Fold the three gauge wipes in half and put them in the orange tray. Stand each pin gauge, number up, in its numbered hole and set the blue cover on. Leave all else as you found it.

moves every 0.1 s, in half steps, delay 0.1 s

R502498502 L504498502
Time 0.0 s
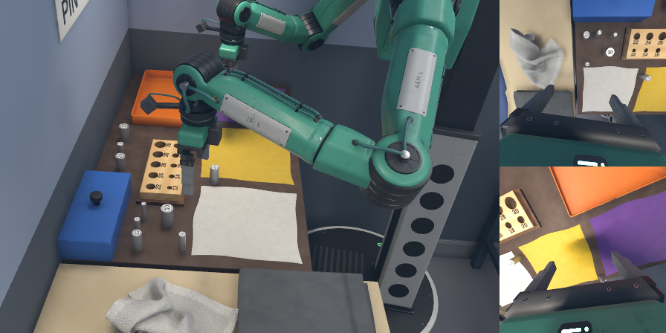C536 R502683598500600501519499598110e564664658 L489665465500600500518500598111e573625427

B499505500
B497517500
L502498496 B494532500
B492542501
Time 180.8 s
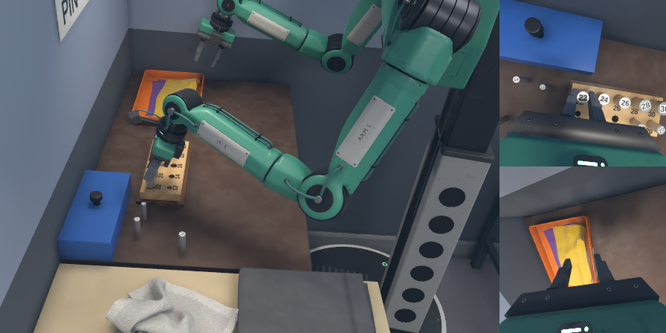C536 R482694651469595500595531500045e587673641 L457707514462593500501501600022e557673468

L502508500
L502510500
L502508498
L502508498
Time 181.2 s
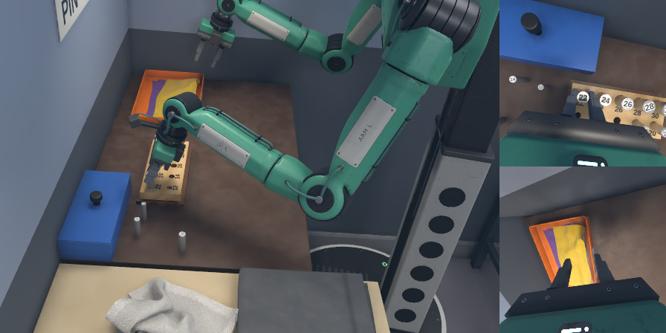C536 R482694651469595500595531500045e587673641 L457709514462593500501501600022e558673468

L502508500
L502506500
L502504500
L502502500
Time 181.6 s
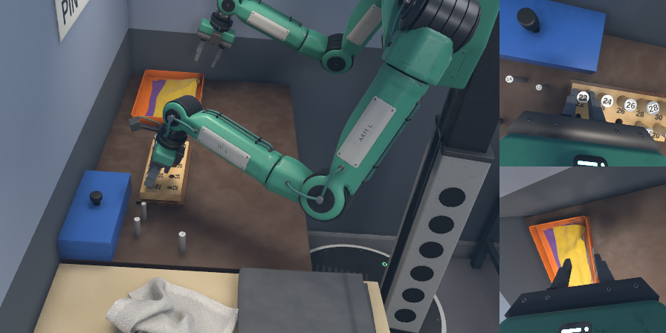C536 R482694651469595500595531500045e587673641 L457711514462593500501501600022e558673468

L502500500
L502500500
L502500500
L502500500
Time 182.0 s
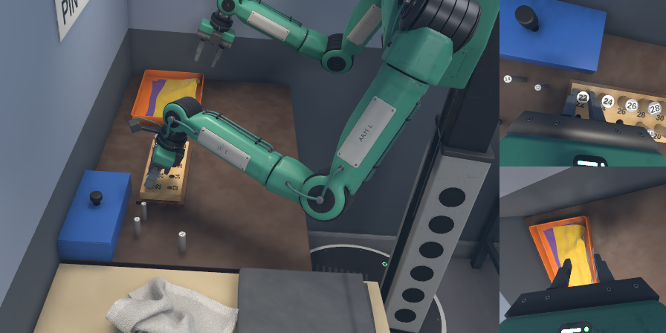C536 R482694651469595500595531500045e587673641 L457712514462593500501501600022e558673468

L502502498
hold
L502504498
L502498500
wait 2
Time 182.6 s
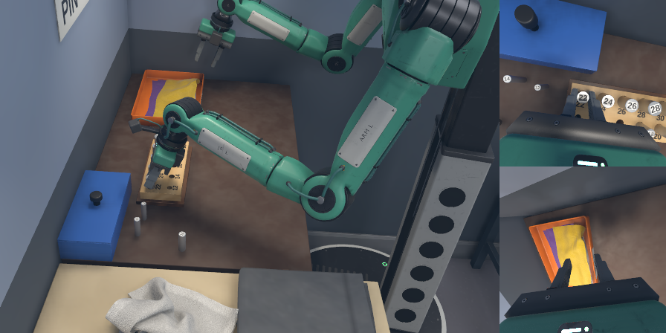C536 R482694651469595500595531500045e587673641 L457712514462593500501501600022e558673468

hold
hold
hold
L502498498500500500510
L502498498500500500507
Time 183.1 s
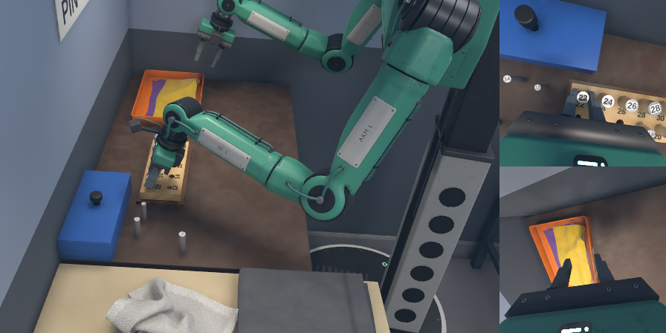C536 R482694651469595500595531500045e587673641 L457712514462593500501501600032e558673468

hold
hold
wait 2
L500490500
L500480500502498500500
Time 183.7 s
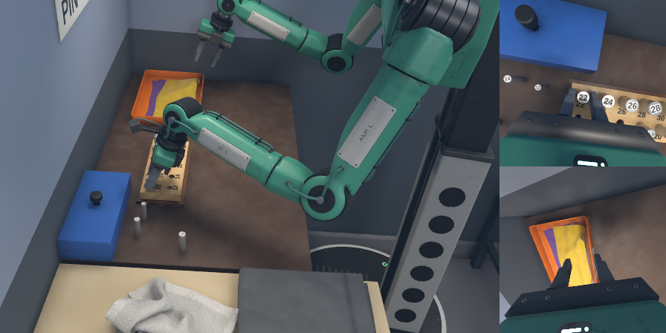C536 R482694651469595500595531500045e587673641 L457712514462593500501501600029e558673468

L502464498
L507456491
L519462468
L532478445
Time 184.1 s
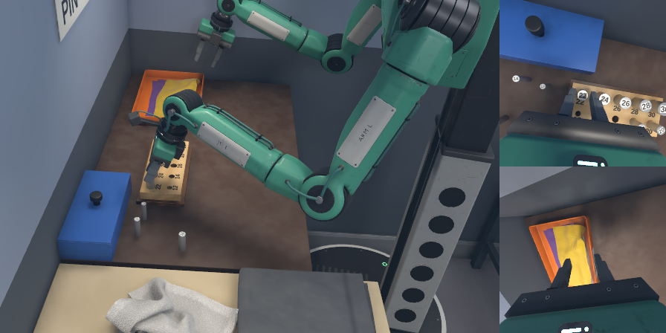C536 R482694651469595500595531500045e587673641 L458704512462592500500500600029e559673465

L537490433
L540496428500500500503
L542500424
L542500422
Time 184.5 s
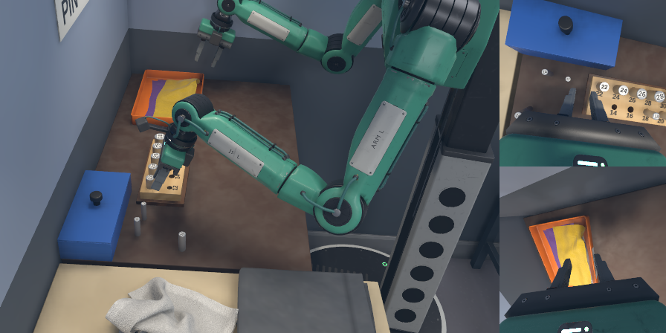C536 R482694651469595500595531500045e587673641 L466703498462593500500500600029e568672453

L542498424
L544498426500500498504
L542500428
L537502433
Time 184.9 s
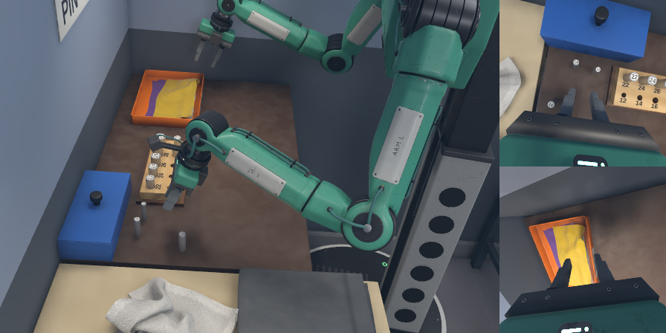C536 R482694651469595500595531500045e587673641 L475703481463593500500499600033e579669441

L530508445
L524516458
L517518474
L510516483
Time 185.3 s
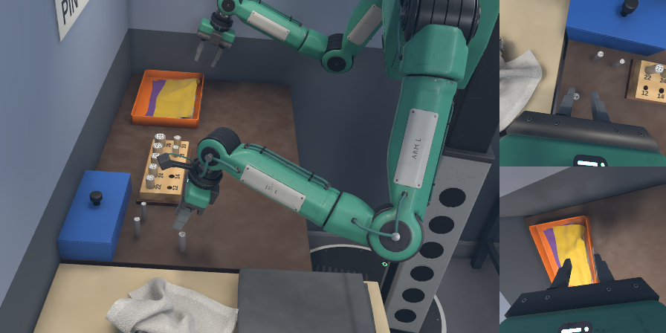C536 R482694650469595500595531500045e587673641 L480705471463593501500499600033e586667436

L505508492
hold
hold
hold
hold
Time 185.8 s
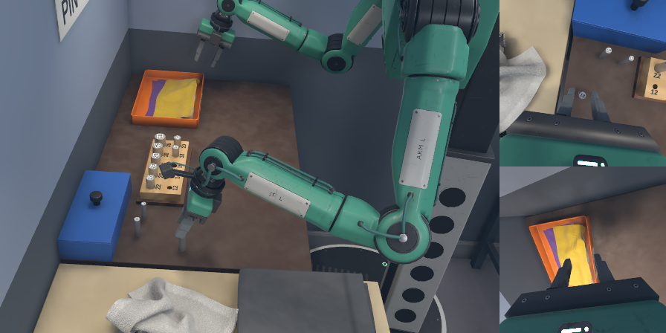C536 R482694650469595500595531500045e586673641 L481707469463593500500500600033e588667435

L502498502
hold
L502498502
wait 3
L504502500
L504506500
L504510502500500502500
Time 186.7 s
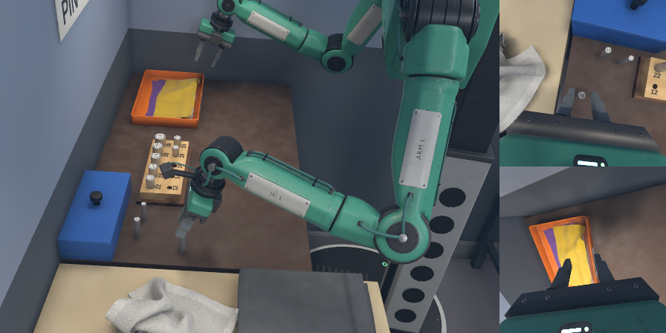C536 R482694650469595500595531500045e587673641 L481708469463593500500500600033e588667435

L502514502
L502516500498498502500
L502516500
L502518500500500500500
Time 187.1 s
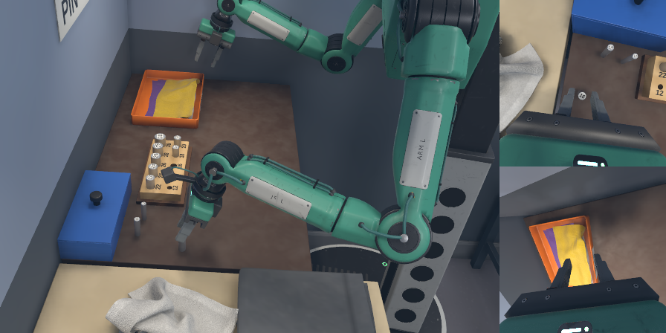C536 R482694650469595500595531500045e587673641 L482711469462593499499501600033e589668436

L502516500
L502512500
L502508500
hold
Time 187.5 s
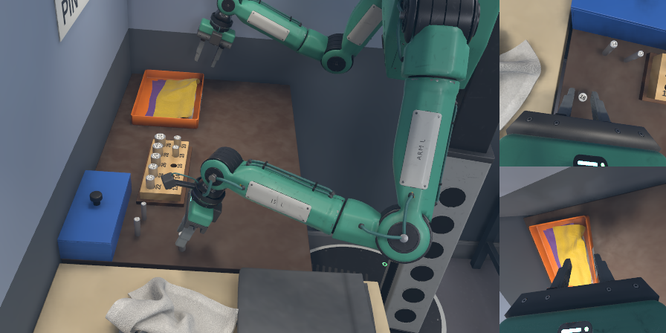C536 R482694650469595500595531500045e587673641 L482715469462593500499500600033e589668437

hold
L502498500500500500476
hold
hold
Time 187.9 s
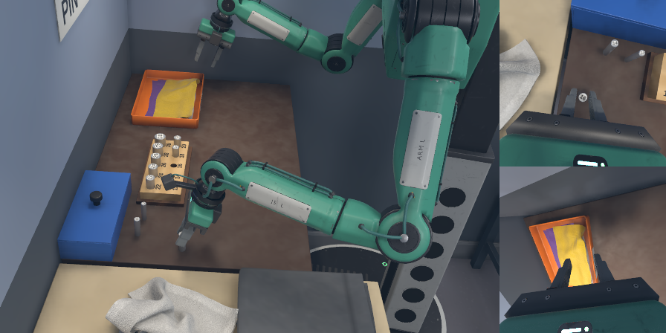C536 R482694650469595500595531500045e587673641 L482715469462593500499500600016e589668437

hold
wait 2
L502494500
L502490500
L502484500
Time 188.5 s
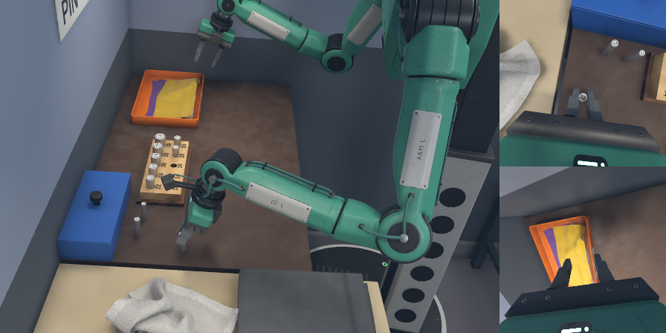C536 R482694650469595500595531500045e587673641 L482714469462593500499500600015e589668437

L502478502
L502470502
L502462502
L501452508500502500500
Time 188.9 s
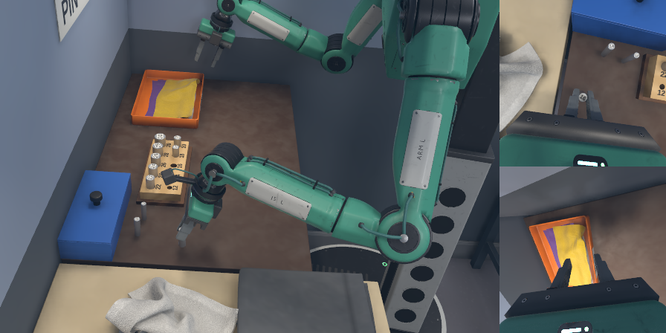C536 R482694650469595500595531500045e587673641 L482710469462593500499500600015e588667435

L500448516
L498462522
L497480530
L494490542
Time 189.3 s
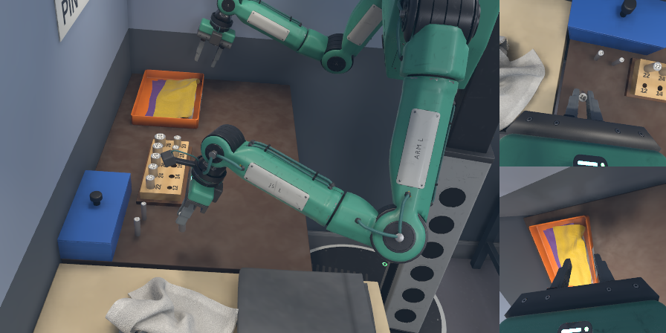C536 R482694650469595500595531500045e587673641 L481701473462593500500500600015e585667436

L493494550
L492498559
L489498565
L489496571
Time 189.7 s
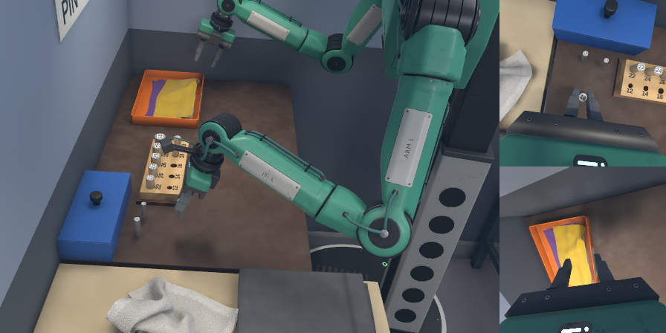C536 R482694650469595500595531500045e587673641 L479701484463593500500500600015e579671444

L488496575
L488496577
L488496581
L488496581
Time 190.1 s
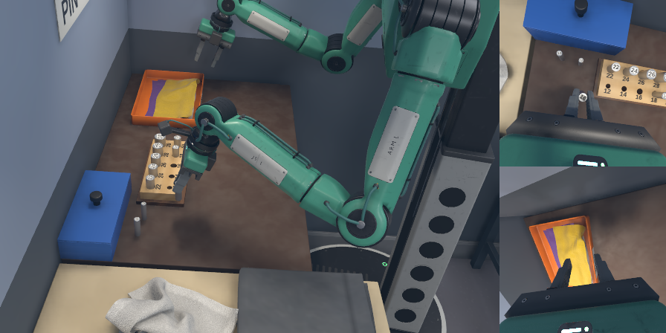C536 R482694651469595500595531500045e587673641 L476700501462593500500500600015e572674455

L488498581
L488498579
L488498577
L489496571
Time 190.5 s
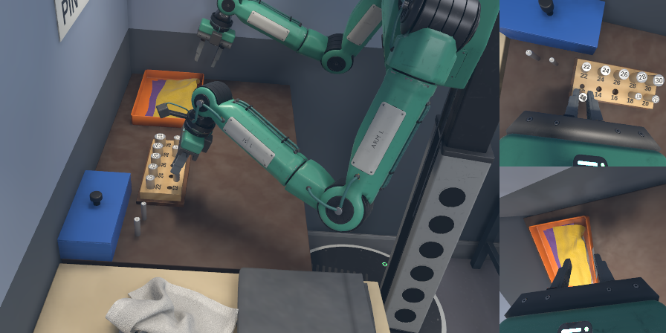C536 R482694651469595500595531500045e587673641 L473700518462593500500500600015e565676468

L489496563
L493498552
L494498542
L497502534
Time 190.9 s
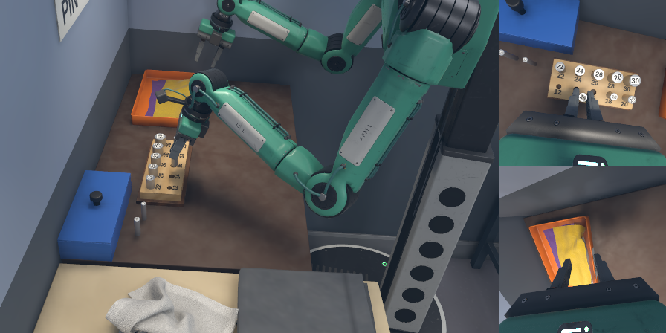C536 R482694651469595500595531500045e587673641 L470700531462593500500500600015e561676477

L497506526
L498512518
L499516512
L501514506
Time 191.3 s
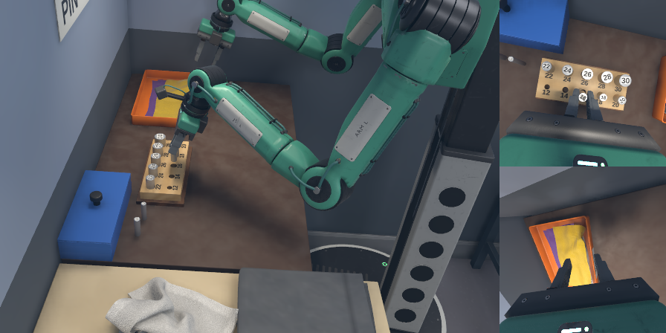C536 R482694651469595500595531500045e587673641 L469703536462593500500500600015e560676481

L502508502
hold
hold
L502498500
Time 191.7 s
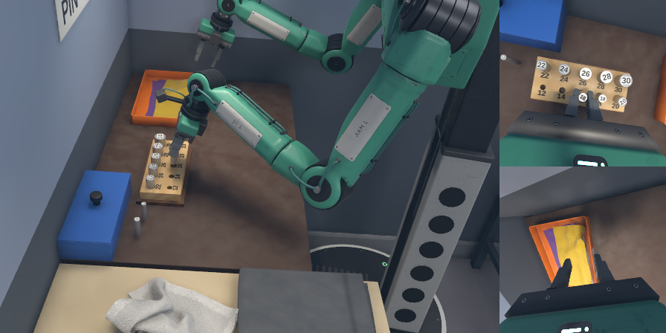C536 R482694651469595500595531500045e587673641 L469705537462593500500500600015e561676481

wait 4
L500498496
hold
hold
hold
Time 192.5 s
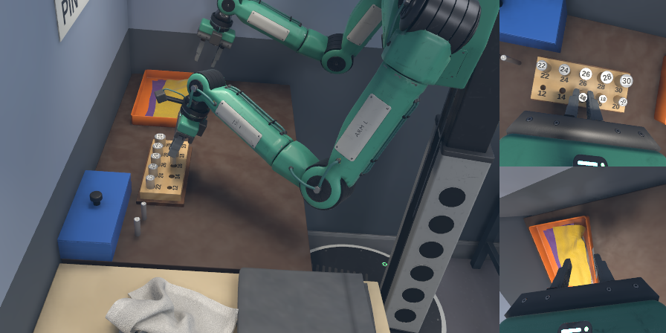C536 R482694651469595500595531500045e587673641 L469705537462593500500500600015e561676481

hold
L502500498
L502502496
L502504496
L502506498
L502506500
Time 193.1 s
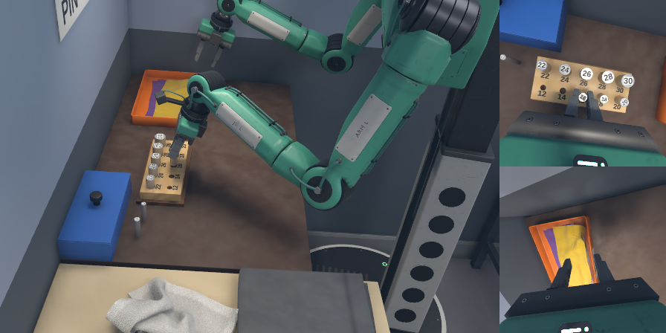C536 R482694651469595500595531500045e587673641 L469706536462593500500500600015e561676480

L502506500
L502506498
L502508498
L502510498
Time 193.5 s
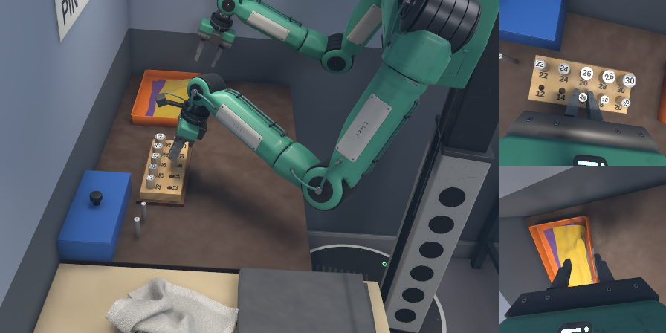C536 R482694651469595500595531500045e587673641 L469708537462593500501500600015e561676480

L502510498
L502510498
L502508498
L502506498
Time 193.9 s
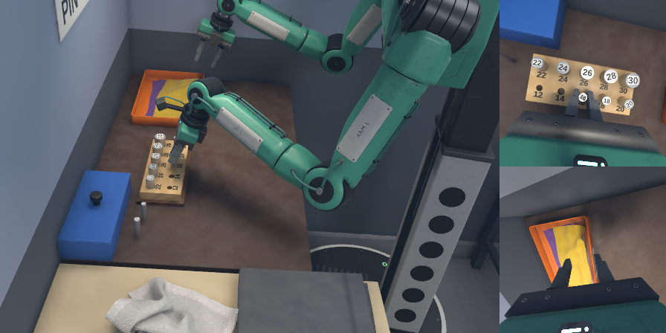C536 R482694651469595500595531500045e587673641 L469710537462593500500500600015e562677481

L502504498
L502504498
hold
L502502498500498500500
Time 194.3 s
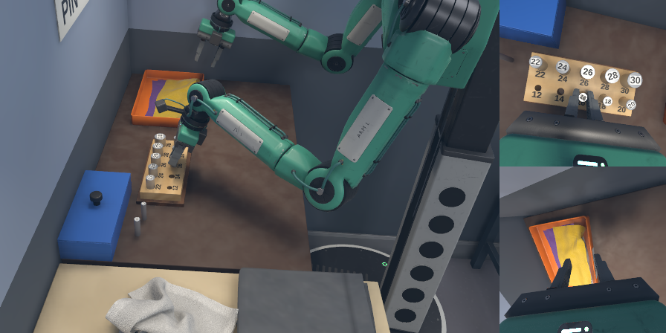C536 R482694651469595500595531500045e587673641 L469712537462593500501500600015e563677481

hold
L500502498
L500502498
L502502498
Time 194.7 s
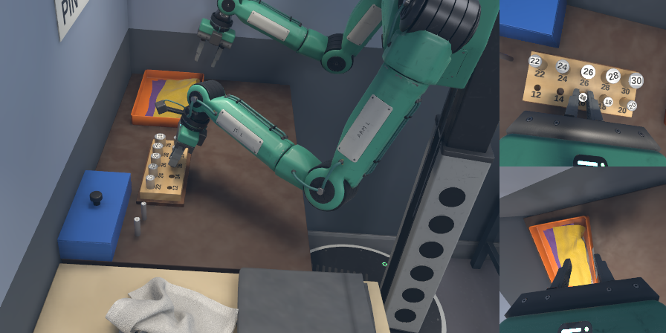C536 R482694651469595500595531500045e587673641 L469712537462593500500500600015e563677481

L502504498
hold
L502498498
hold
hold
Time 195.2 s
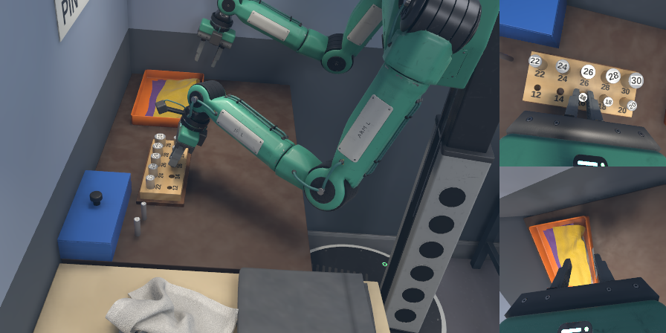C536 R482694651469595500595531500045e587673641 L469712537462593500500500600015e563677481

hold
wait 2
L500498498500500500510
L500498498500500500507
hold
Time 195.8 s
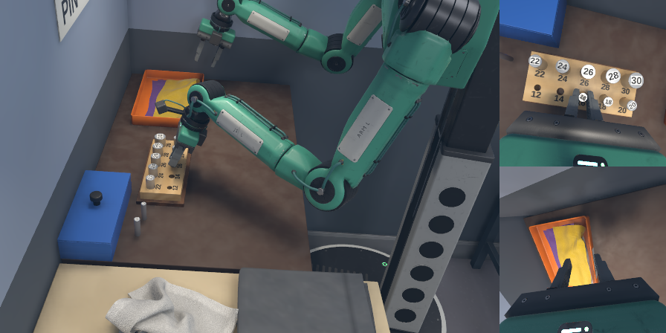C536 R482694651469595500595531500045e587673641 L469712536462593500500500600026e563677481

hold
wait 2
L502490500
L504480500
L502468498
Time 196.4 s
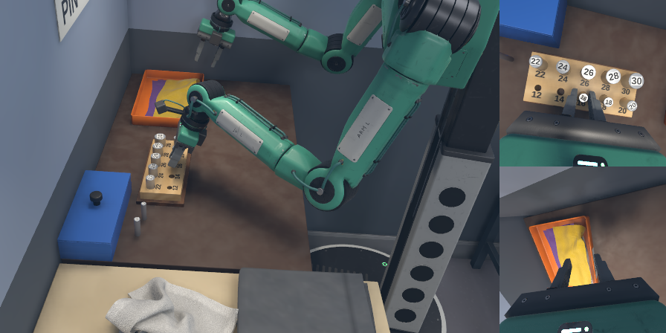C536 R482694651469595500595531500045e587673641 L469711537462593500500500600022e562677481

L501460492
L495464469
L488472444
L484484426
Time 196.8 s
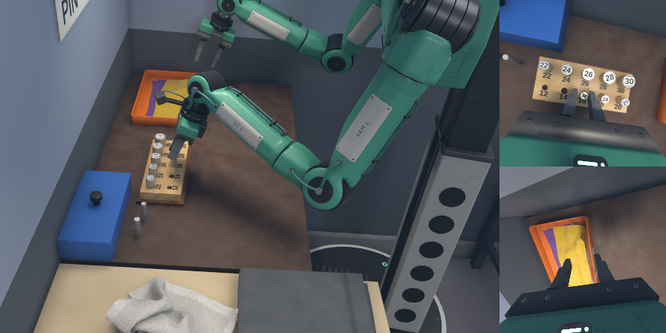C536 R482694651469595500595531500045e587673641 L468704532462593500500500600022e561676477

L482494420500502500503
L481500416
L479500413
L481498412
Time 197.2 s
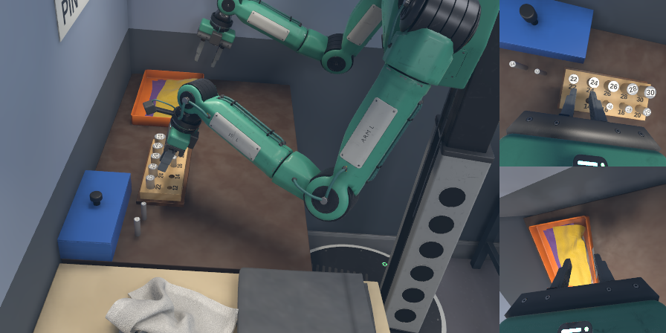C536 R482694651469595500595531500045e587673641 L464703515462593500500500600025e561674466

L481498412
L481498414
L481498416500500500503
L480498422
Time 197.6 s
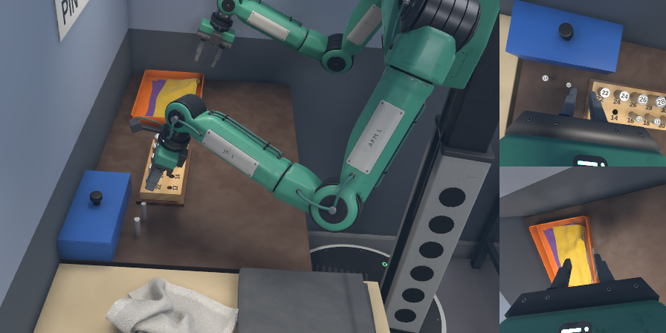C536 R482694651469595500595531500045e587673641 L460703498463593500500500600025e562672458

L483500428
L488508442
L492516457
L495518473
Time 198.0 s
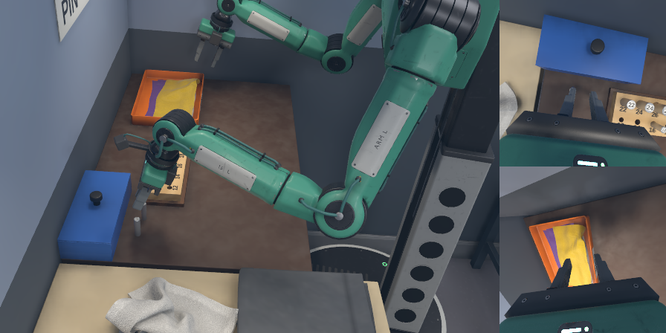C536 R482694650469595500595531500045e587673641 L456703483463593500500500600028e562669451

L497514486
L501506494
L502500498
hold
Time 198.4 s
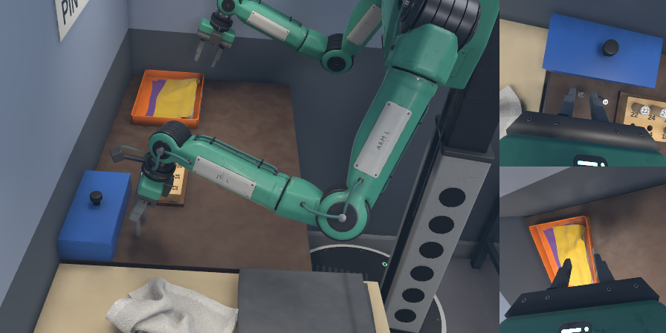C536 R482694651469595500595531500045e587673641 L455707479463593500500500600028e563669449

hold
hold
hold
L502498502
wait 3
L502500500
L502504500
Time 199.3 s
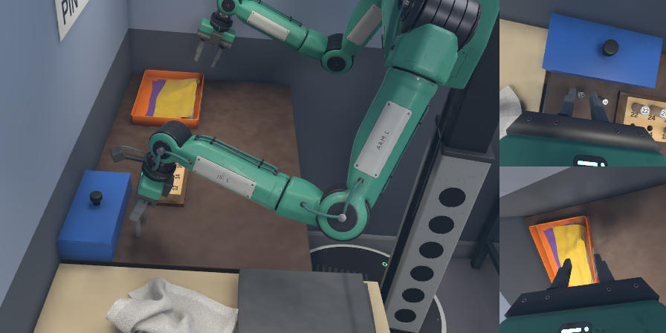C536 R482694651469595500595531500045e587673641 L455707479463593500500500600028e563669450

L502510500
L504514500500498500503
L504518500
L502518500
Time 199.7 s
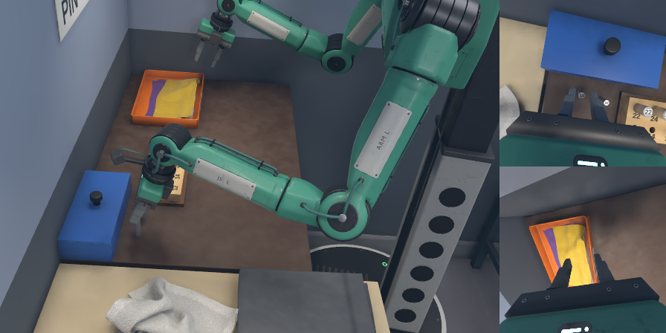C536 R482694651469595500595531500045e587673641 L455709479463593500500500600031e563669450

L502516500
L502516500
L502512500
L502508500
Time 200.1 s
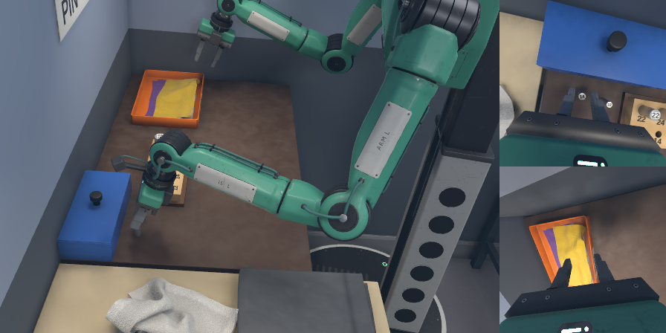C536 R482694651469595500595531500045e587673641 L455714479463593500499500600031e564670451

hold
hold
L502498500500500500476
hold
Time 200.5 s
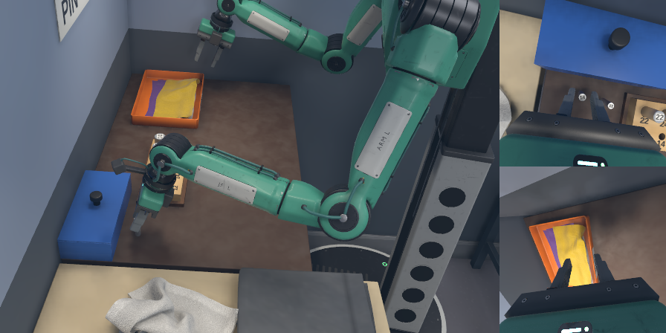C536 R482694651469595500595531500045e587673641 L455715479463593500500500600031e564670451

hold
hold
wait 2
L502494500
L502492500
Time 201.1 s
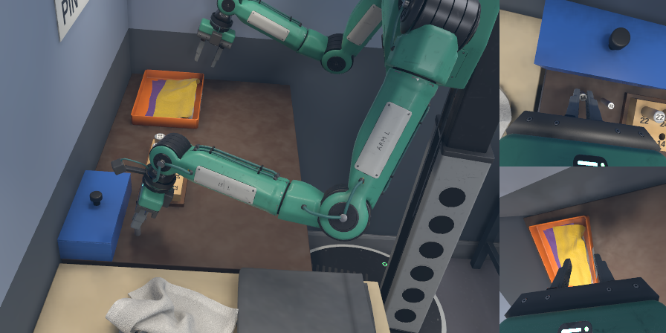C536 R482694651469595500595531500045e587673641 L455715479463593500499500600013e564670451

L502488500
L502484500
L502480500500500502500
L502476500
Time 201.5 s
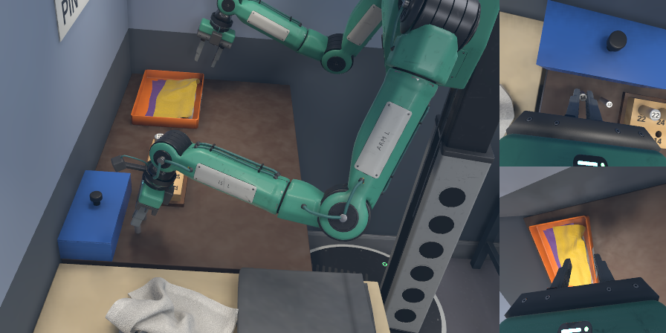C536 R482694651469595500595531500045e587673641 L455712479462593500500500600013e564670451

L502470500
L502464500
L504456504
L505450509e485490492
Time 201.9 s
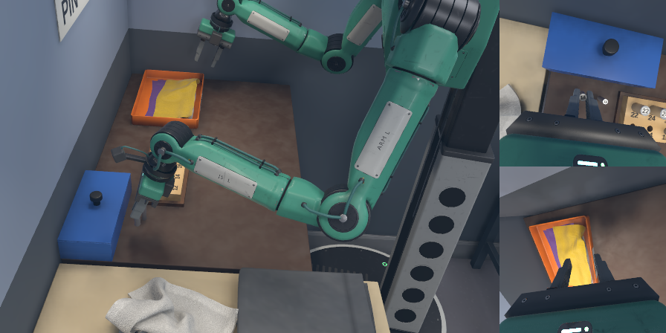C536 R482694650469595500595531500045e587673641 L455705480462593500499500600013e563669450

L507456513
L506466517
L508480523
L509490527
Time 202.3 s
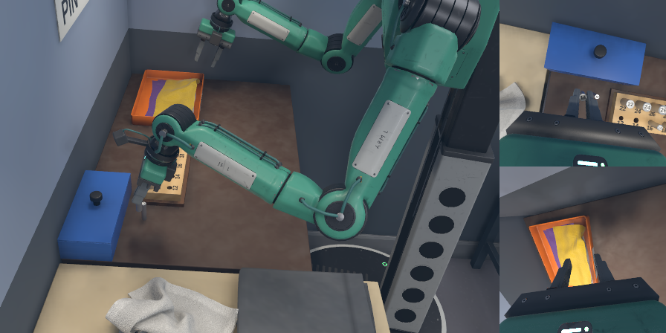C536 R482694650469595500595531500045e587673641 L456698482462592500499500600013e562668449

L512496535
L516498542
L517498548
L519496552
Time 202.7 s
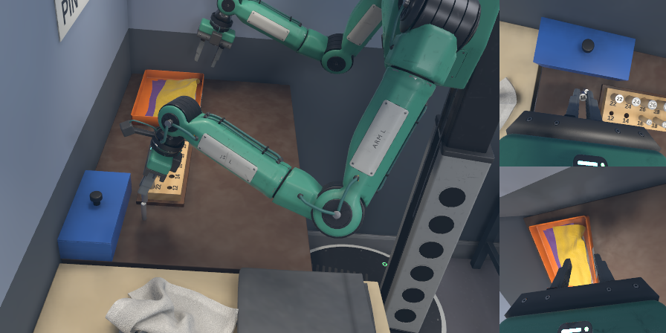C536 R482694651469595500595531500045e587673641 L458698490462593500499500600013e561669452

L520496558
L520498558
L520498560
L518496560
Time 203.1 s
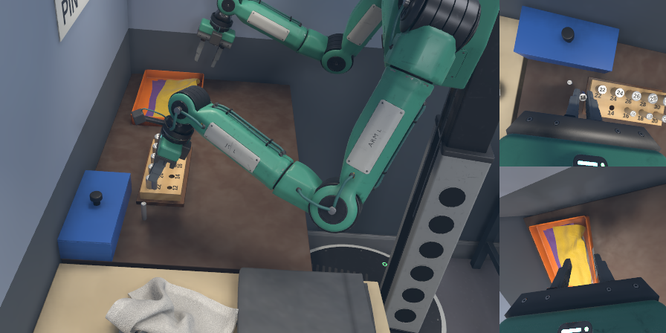C536 R482694651469595500595531500045e587673641 L463697504462593500499500600013e561672460

L518496558
L519498554
L519498550
L516498544
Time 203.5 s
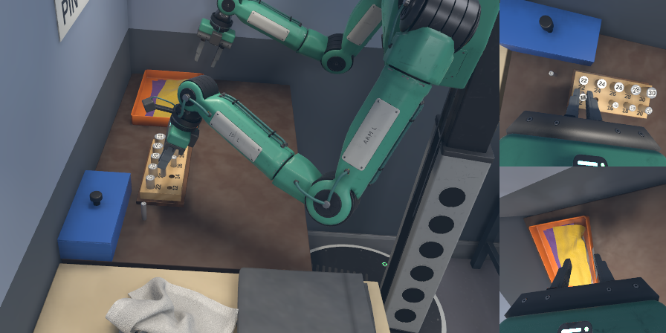C536 R482694651469595500595531500045e587673641 L466697515462593500499500600013e561674466

L514498536
L511500529
L508506521
L507514515
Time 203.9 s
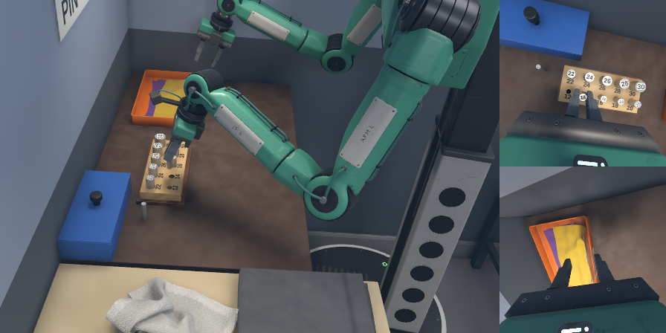C536 R482694651469595500595531500045e587673641 L468698523462593500500500600013e561675471

L507520511
L505522509
L503520506
L502516504
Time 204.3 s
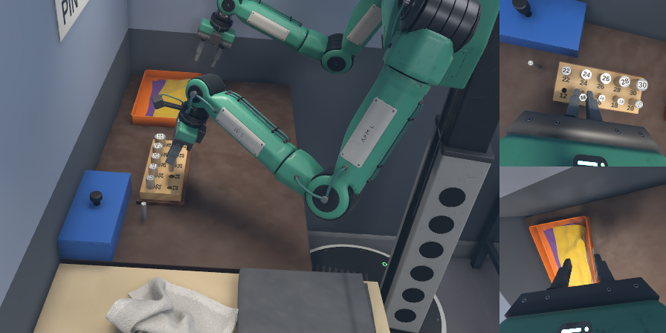C536 R482694651469595500595531500045e587673641 L469703525462593500500500600013e563676473

L502510502
L502504500
hold
hold
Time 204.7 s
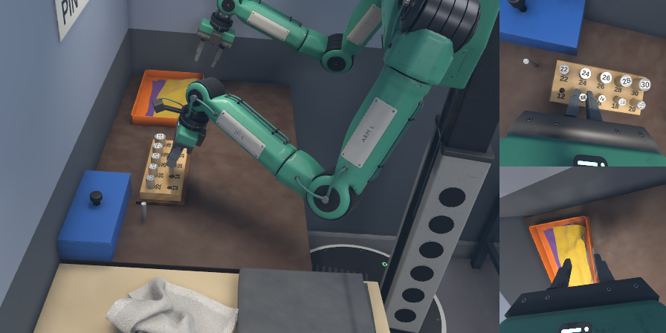C536 R482694651469595500595531500045e587673641 L469705525462593500500500600013e563676473

L502498498
hold
L502498498
hold
L502498498
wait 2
L502498498
L502500498
L502502498
L502504498
